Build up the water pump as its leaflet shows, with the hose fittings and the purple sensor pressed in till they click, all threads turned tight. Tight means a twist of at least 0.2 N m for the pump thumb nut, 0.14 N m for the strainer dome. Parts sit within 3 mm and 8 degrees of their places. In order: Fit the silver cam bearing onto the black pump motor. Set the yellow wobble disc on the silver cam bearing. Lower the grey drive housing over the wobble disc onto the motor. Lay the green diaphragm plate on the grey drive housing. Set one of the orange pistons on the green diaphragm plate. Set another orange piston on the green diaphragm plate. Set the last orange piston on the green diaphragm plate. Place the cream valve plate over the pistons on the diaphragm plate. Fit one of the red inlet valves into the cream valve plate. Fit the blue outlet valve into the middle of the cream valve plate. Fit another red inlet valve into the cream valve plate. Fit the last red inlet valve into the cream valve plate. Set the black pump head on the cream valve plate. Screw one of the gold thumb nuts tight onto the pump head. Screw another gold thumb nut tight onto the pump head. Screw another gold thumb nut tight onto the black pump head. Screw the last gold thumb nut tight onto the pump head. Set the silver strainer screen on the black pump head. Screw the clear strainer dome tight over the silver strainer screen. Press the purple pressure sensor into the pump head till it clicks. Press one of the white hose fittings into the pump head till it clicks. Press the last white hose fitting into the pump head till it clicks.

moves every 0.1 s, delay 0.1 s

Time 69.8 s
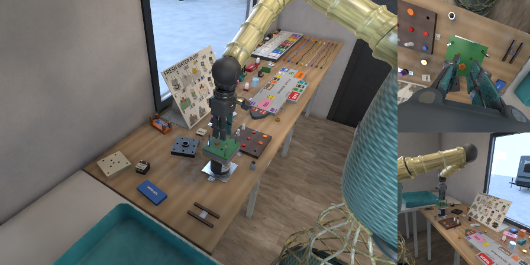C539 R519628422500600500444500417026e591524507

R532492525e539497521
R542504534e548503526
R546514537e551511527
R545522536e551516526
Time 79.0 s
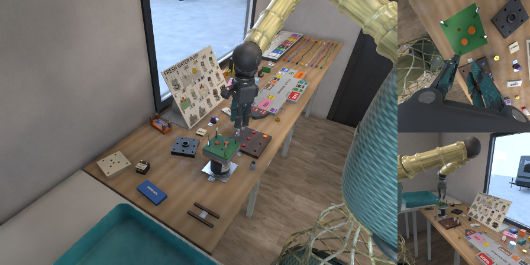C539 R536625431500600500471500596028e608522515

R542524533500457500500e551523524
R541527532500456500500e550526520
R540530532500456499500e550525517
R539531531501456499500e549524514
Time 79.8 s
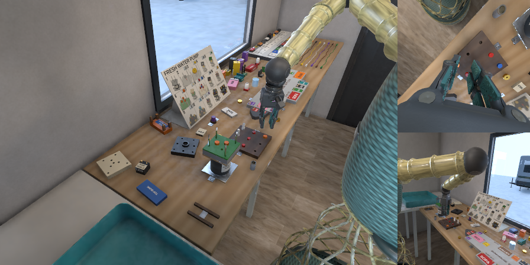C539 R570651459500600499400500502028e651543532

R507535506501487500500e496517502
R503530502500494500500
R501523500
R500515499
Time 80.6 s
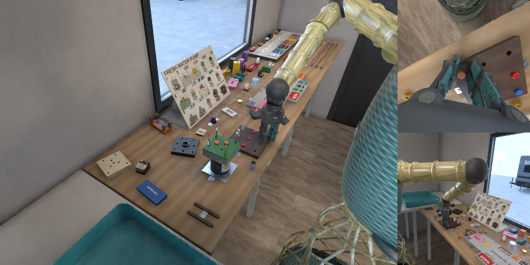C539 R574672462500600500402500478028e648552533

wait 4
R500500499
hold
R500500499
R500500499
hold
hold
R500500500500500500482
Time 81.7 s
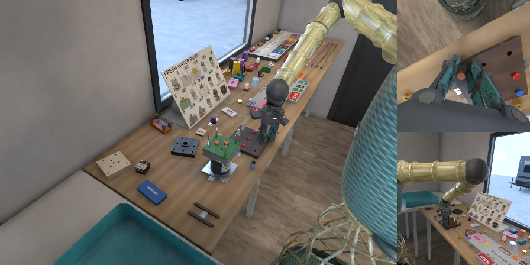C539 R574672462500600500402500478028e648552533

hold
hold
hold
hold
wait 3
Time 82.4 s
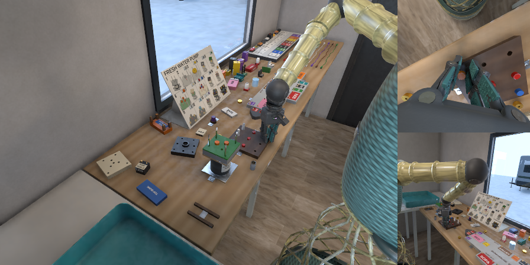C539 R574672462500600500402500478018e648552533

R500496499
R500491499
R499480499e508493499
R498466498e511484498
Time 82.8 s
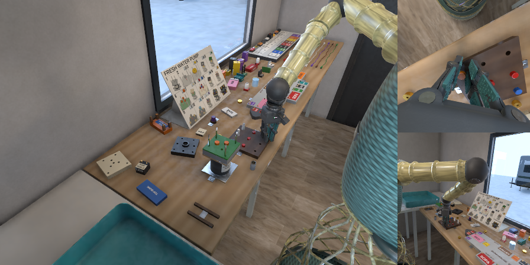C539 R574669462500600500402500478017e650550533

R494454495e507477496
R487447488e496473494
R478448480501499499500e479470493
R469454473e461470490
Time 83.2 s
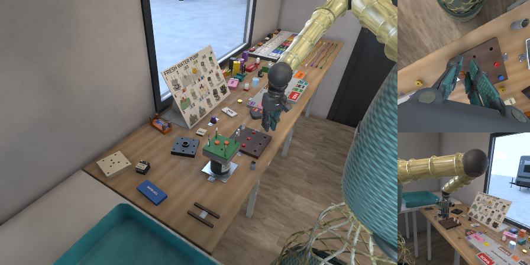C539 R571651459499600500402499478017e652542531

R463461468500499499500e451470487
R460466464e446472483
R458471462499499500500e444475480
R457476461e443480477
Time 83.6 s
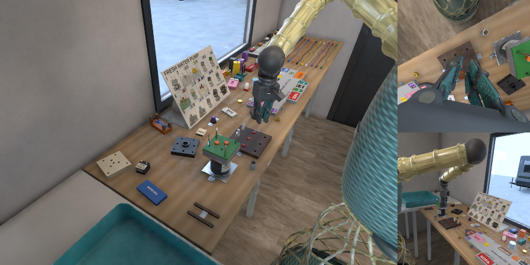C539 R556633446501600501403501477017e632529525

R455482460e443483475
R454488459500499501500e441489472
R455493459e444493471
R457499460e447499470
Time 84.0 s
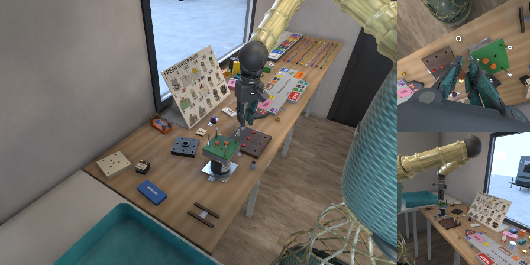C539 R537624428501600501403501476017e606521514

R463506466e455504474
R473514476e465509481
R484523486499499501500e476513489
R494532495e484518496
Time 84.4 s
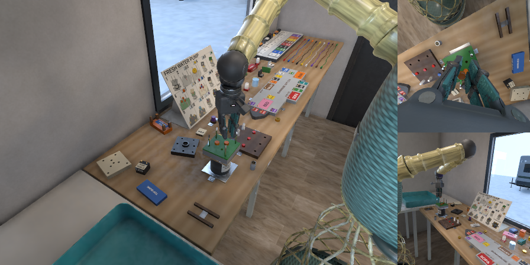C539 R520628412501600501403501475017e583523501

R499532500e490518500
R501525501e493514500
R501516500e495509499
R501509500e497505499
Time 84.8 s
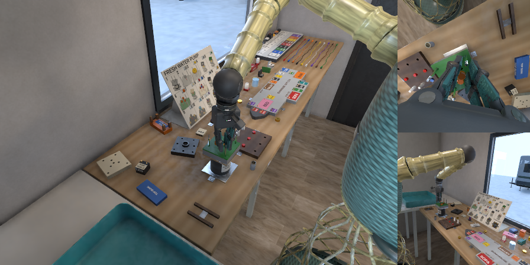C539 R519640412500600500403500474017e579529500

R500504500e499503500
R500501500
hold
hold
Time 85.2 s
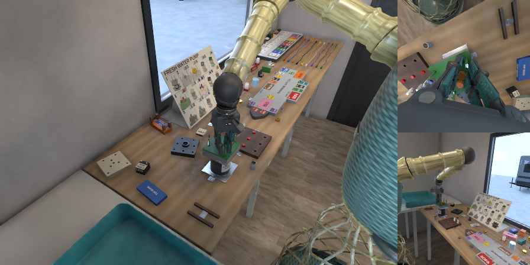C539 R519642412500600500403500474017e579530500

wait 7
R501501499
R501502499
R501503499
R500503500
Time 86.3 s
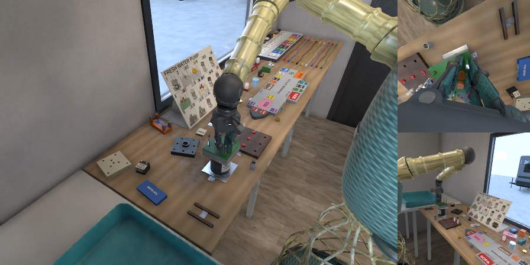C539 R520643412500600500403500474017e579530500

R500504500
R500504499
R500504499
hold
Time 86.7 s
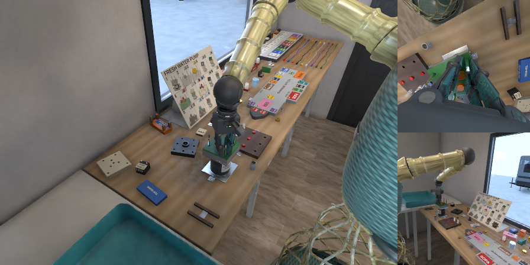C539 R520644412500600500403500474017e578531500

R500501500
hold
hold
R500501500500500500511
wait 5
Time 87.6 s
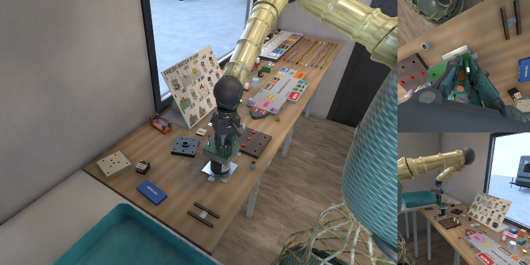C539 R520645412500600500403500474024e578531500

hold
hold
hold
hold
R500495500
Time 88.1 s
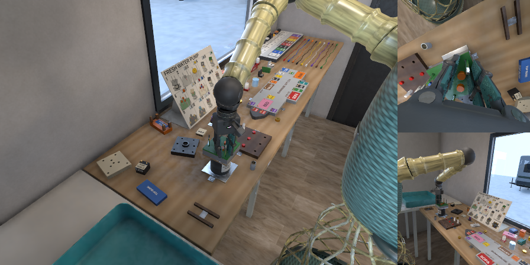C539 R520645412500600500403500474029e578531500

R500488500
R500477499e507489501
R500465499e511484502
R498463502500501499500e512481502
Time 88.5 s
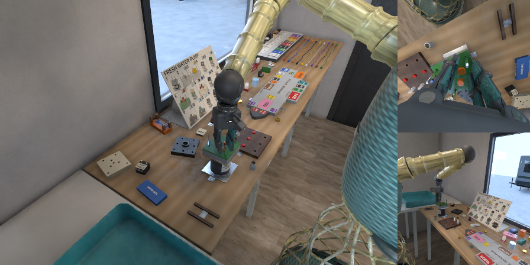C539 R520635412500600500403500474029e581526501

R494468505500502500500e511484501
R485479513500507500500e508492502
R473490523500515500500e504498502
R466499531500526499500e501500501
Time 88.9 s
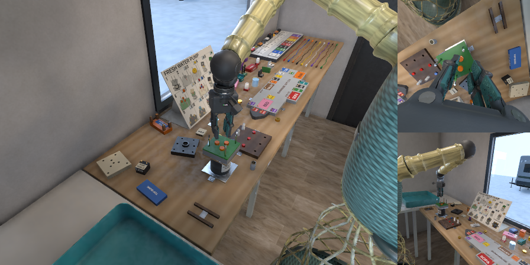C539 R513625418500600500401500486028e585521502

R465504533500536499500e497502498
R465506531501542500500e495502497
R466508530501545501500e493502496
R468510529501545501500e491502494
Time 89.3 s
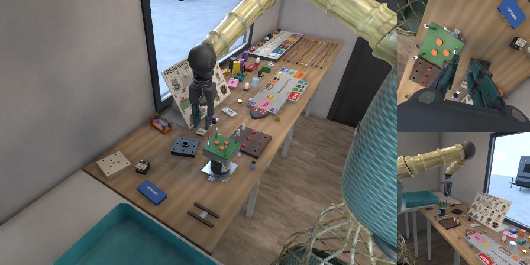C539 R499627430501600500408501538028e584522501

R468511529501545500500e489503493
R468511529501545500500e488504492
R468512528501544501500e487504491
R468513528501544501500e486505490
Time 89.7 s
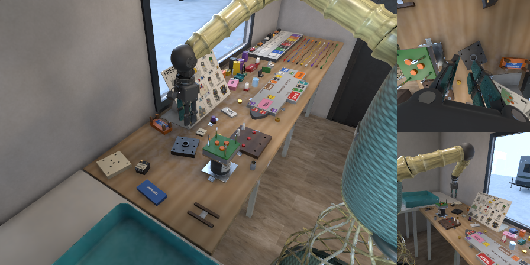C539 R483632445501600500461501592028e578525497

R468512529501545501500e485506490
R468513528501545501500e484507489
R468514528501545501500e483509488
R469514528501544500500e482511487
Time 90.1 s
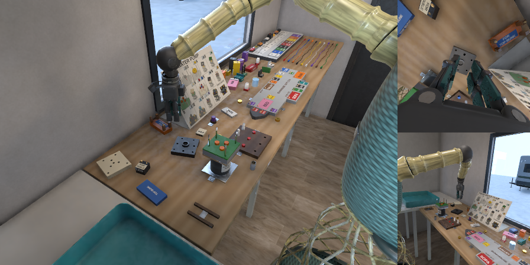C539 R469638457500600500529500596028e571528492

R469513528501544500500e481513486
R470514527501541501500e481515486
R471514526501535501500e481517486
R474515523501526501500e482520488
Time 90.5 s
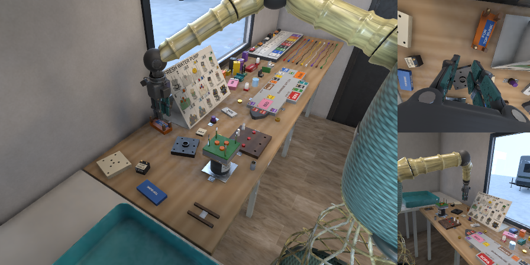C539 R455644470501600499579500561028e562536486

R477516520501518501500e484522490
R483517515501511501500
R490515509
R495511504500501500500
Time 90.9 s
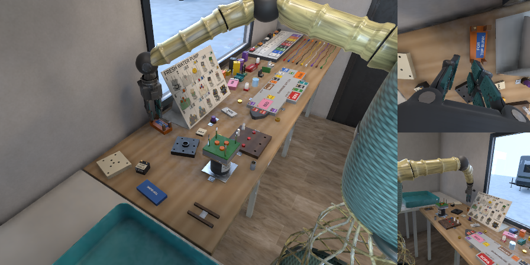C539 R448650476500600500589500545028e557543483

R498506501
R499503499
hold
hold
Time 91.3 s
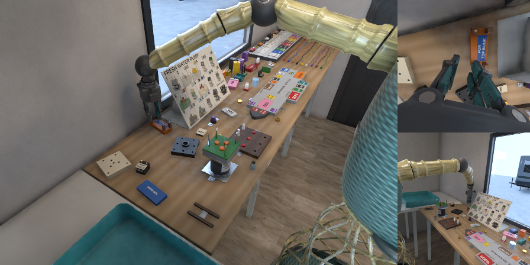C539 R447653477501600500590500544028e556546482

hold
B500500505
B500500518
B500500535
R498500497 B500500550
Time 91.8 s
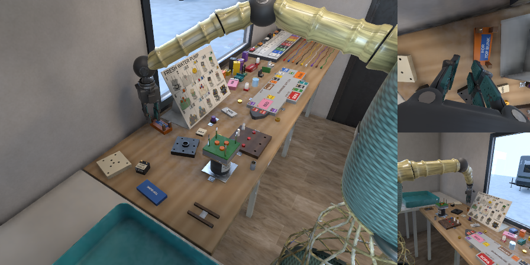C539 R442653470500600499588500548028e549546477

R498500496 B500500558
B500500558
B500500551
B500500539
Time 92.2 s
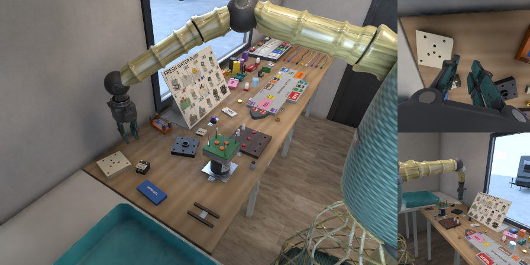C539 R424653433501600500578499562028e528546458

R501500502 B500500521
hold
R502499503
R501499502
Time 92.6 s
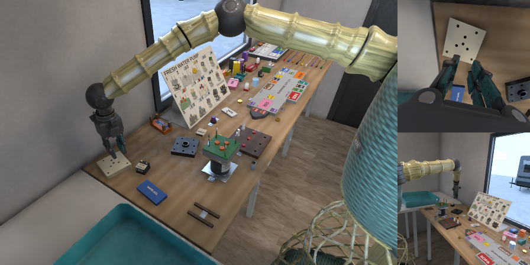C539 R420653421501600500575499566028e524546454

hold
hold
hold
hold
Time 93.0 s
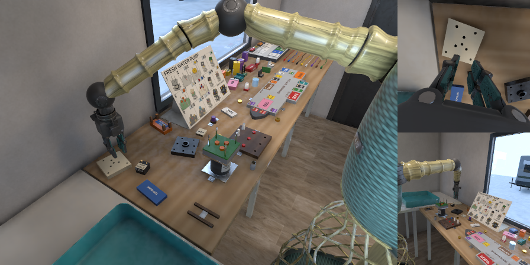C539 R420653421501600500575500566028e524546454

R497506501500500500540
R494512502500500500540
R492518502500500500540
R490520503500501500540
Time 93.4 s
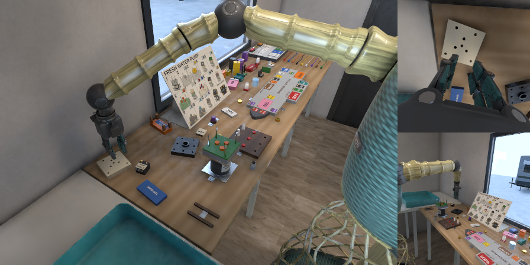C539 R419655422501600500575500566045e523549453

R490520503500501501540
R491520503500501501528
R492521503
R493522502e496524493
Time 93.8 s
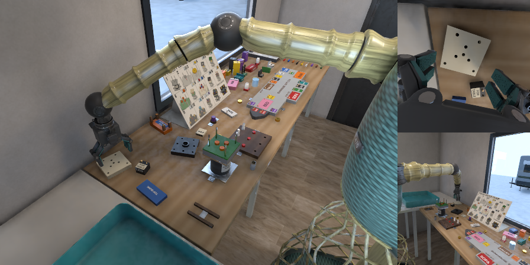C539 R414665424500600499576500565112e520560448

R494522501
R497522501
R499518500
R499513500
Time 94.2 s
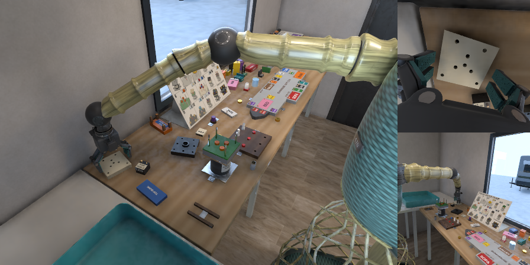C539 R412674424501600499576500565112e519567446

R500509500
R500505500
R500501500
hold
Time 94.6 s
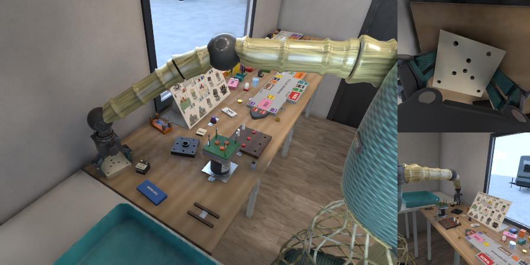C539 R412679425500600500576500565112e519571444

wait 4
R500500499
hold
R500499499
hold
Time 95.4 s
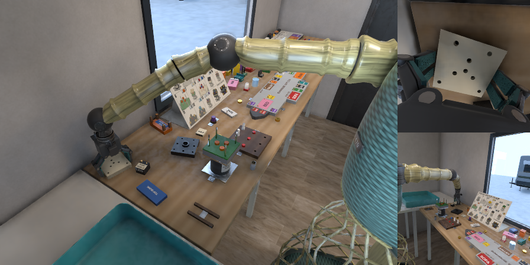C539 R412679424500600500576500565112e518571444

hold
hold
R500500500500500500478
hold
hold
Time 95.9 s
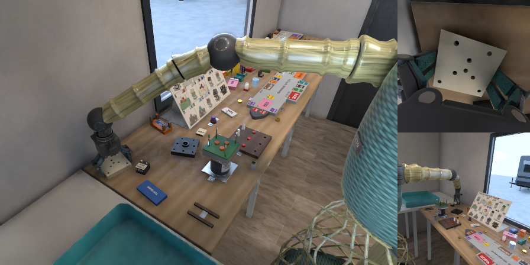C539 R412679424500600500576500565112e518571444

hold
hold
hold
R500495499
R500487499
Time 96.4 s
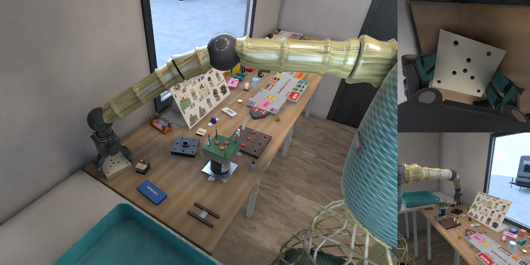C539 R412678424500600500576500565104e518570444

R502472499
R506454497500498500500e506465515
R513445492500495500500e509455519
R523447485500493500500e512450520
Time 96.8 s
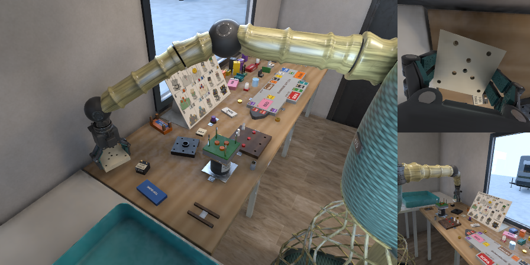C539 R414661422500600500574500568104e521555450

R533456477500491500500
R542468471500488499500
R548475468500488499500e516460515
R551479465499488498500
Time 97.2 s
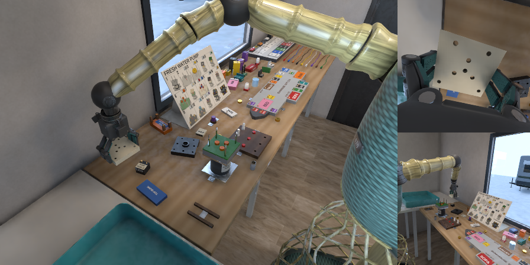C539 R432646411499600501562500579104e528534458

R551480465499487498500
R551481465500488499500e514469505
R551481465500488499500e514472505
R551481465499487499500e513473502
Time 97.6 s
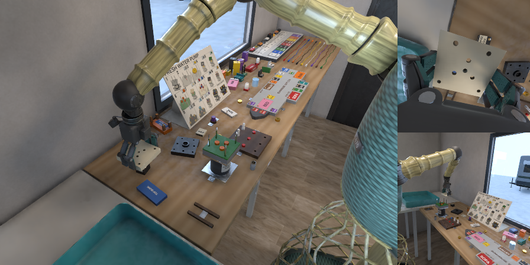C539 R454638396499600501546500589104e535519460

R551481465499487499500e512474499
R551482465500488499500e511475497
R550481465500489499500e510476494
R549482465500489499500e509477492
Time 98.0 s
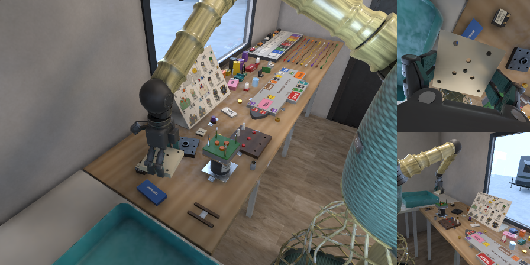C539 R476630381499600500529500596104e540507459

R545486469500491499500e507481491
R539490473499495499500e505485491
R530497479499497499500e502491492
R520504486e498497492
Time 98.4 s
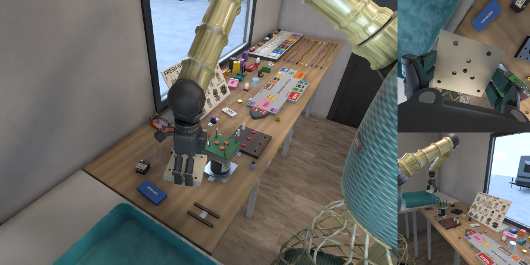C539 R492626370499600500521500598104e542501455

R510506492e497501495
R504505496
R502503499
hold
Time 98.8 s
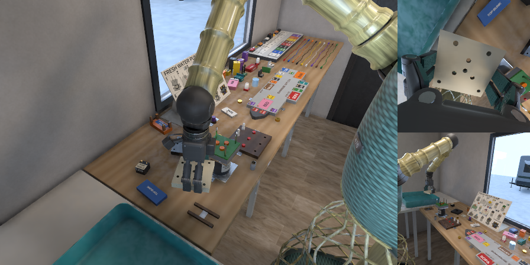C539 R496629367500600500520500598104e541500453

hold
hold
B500500496
B500500485
B500500469
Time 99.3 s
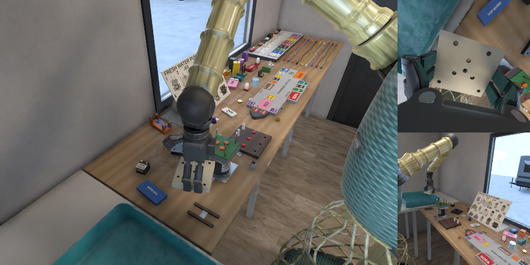C539 R496629368500600500520500598104e542501453

R501499502 B500500453
B500500442
B500500435
R500499500 B500500433
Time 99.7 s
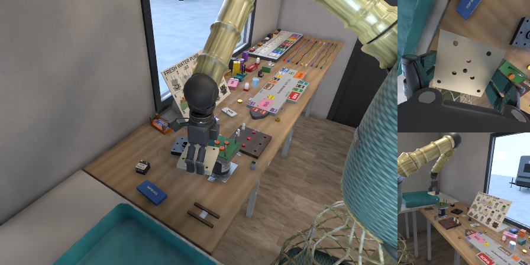C539 R501629391500600500535500594104e563501470

B500500435
B500500441
B500500452
R500499499 B500500466
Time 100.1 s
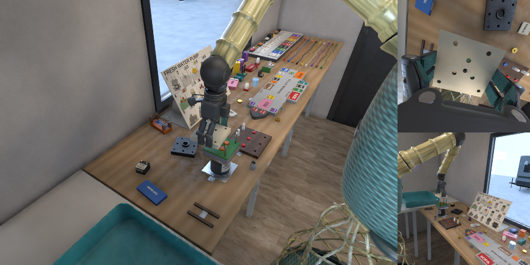C539 R512629418500600500552500585104e586501483

R499499498 B500500482
hold
R499499498
hold
